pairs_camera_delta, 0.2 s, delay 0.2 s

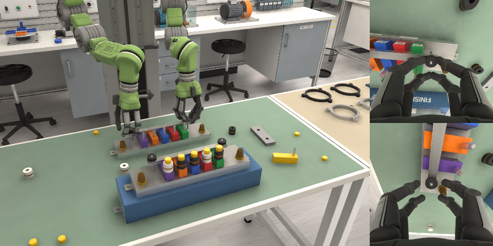R -205 22 1115, -13 88 45, 50 45 -74, 41, tips 18 -29 146, 18 28 146, -18 22 146, -18 -22 146. L 18 -15 1179, 6 92 40, 90 -22 37, 16, tips 19 15 145, 18 -17 145, -18 -4 144, -18 4 144. Base. Camera 680, 0 -85 -52

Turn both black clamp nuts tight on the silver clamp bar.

R: position x=+2 y=-1 z=-4 rotation rx=+0.1 ry=-7.9 rz=-4.7 grip=-7 thumb thumb_x=+1 thumb_y=+3 thumb_z=+1 index index_x=+0 index_y=-3 index_z=+1 middle middle_x=+0 middle_y=+2 middle_z=+0 ring ring_x=+0 ring_y=-2 ring_z=+0 | L: position x=+0 y=+0 z=-4 rotation rx=-0.2 ry=+0.3 rz=+0.1 grip=-15 thumb thumb_x=-1 thumb_y=-39 thumb_z=-28 index index_x=+0 index_y=+54 index_z=-48 middle middle_x=+0 middle_y=+49 middle_z=-52 ring ring_x=+0 ring_y=-48 ring_z=-51 | base forward=+0 left=+0 turn_left=+0.0
